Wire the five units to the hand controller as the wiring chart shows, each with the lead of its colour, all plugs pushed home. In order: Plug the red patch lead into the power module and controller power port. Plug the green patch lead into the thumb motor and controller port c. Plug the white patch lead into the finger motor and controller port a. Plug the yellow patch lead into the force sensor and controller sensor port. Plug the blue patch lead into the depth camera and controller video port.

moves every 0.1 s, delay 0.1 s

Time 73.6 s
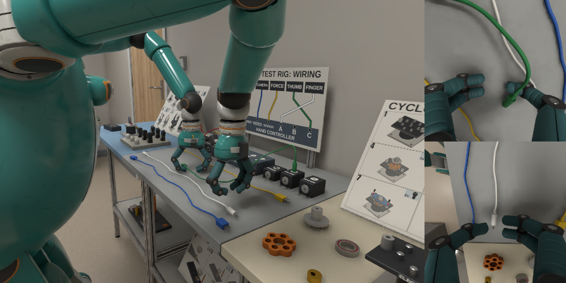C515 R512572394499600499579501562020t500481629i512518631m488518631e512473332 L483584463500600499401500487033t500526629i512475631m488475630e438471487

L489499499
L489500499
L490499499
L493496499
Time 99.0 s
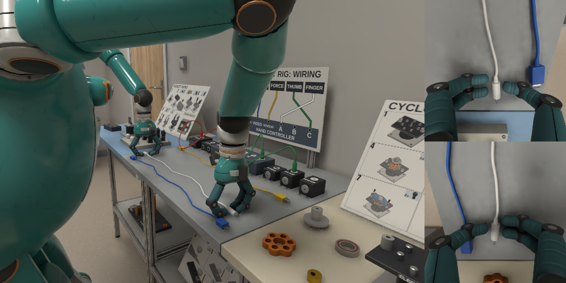C515 R512584392500600501580500560020t500481629i512518631m488518630e514480334 L433585508501600499415500447020t500519629i512482630m488482630e384473528

R500501500500501500500t500505500i500495500m500495500 L500501499t500495500i500505500m500504500
L500501498
Rt500505500i500495500 L500500498
Rt500503500i500495500m500496500 L500500499501500500500t500497501i500505501m500504501
Rt500503500i500495500m500496500 Lm500504501
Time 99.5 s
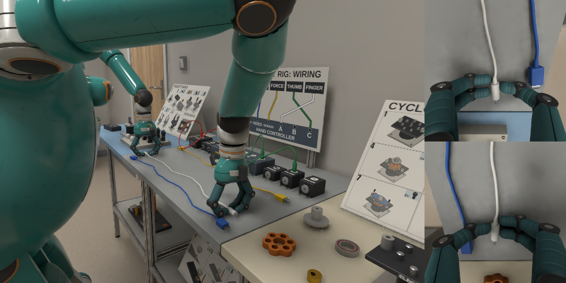C515 R512584393500600501580500559011t500485629i512514630m488514630e514480334 L433585507501600499415500447011t500515629i512486630m488486630e384473528

Rt500498500i500495500m500498500 Lt500497500i500505500m500504500
Rt500500499i500499499 Lt500499499i500502499m500501499
Rt500507496i500495497m500494497 Lt500493496i500506497m500506497
Rt500512493i500492495m500491495 Lt500489493i500510494m500509495
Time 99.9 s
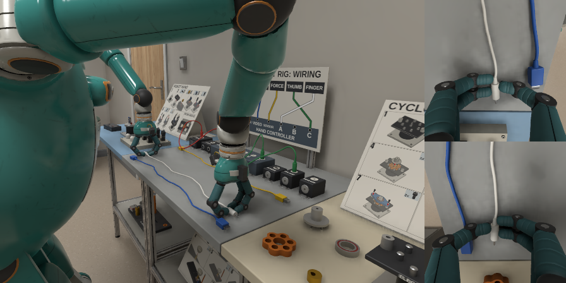C515 R512584393500600501580500559009t500485629i512510631m488512630e514480334 L433585507501600500416501446008t500514630i512489631m488488631e384473528

Rt500512493i500491495m500490495 Lt500488492i500511494m500511495
Lt500488493
Rt500511494i500491495
hold
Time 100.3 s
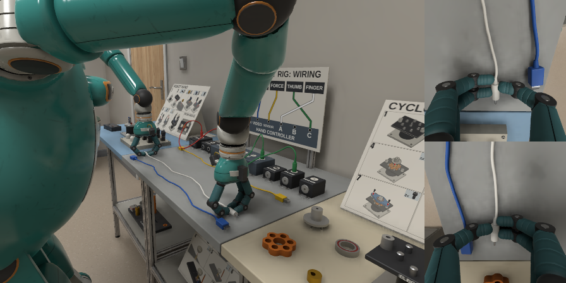C515 R512585392500600501580500559005t500488628i512510630m488511630e514480334 L433585507501600500416500447005t500512629i512491630m488489630e384473528

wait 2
R501487501501502501500 L505486494497502495500
R503474502503504502500 L511470489495503489500
R508467504509509505500 L519461486492504481500
R512467505513515507500 L526461483489505475500e462490500
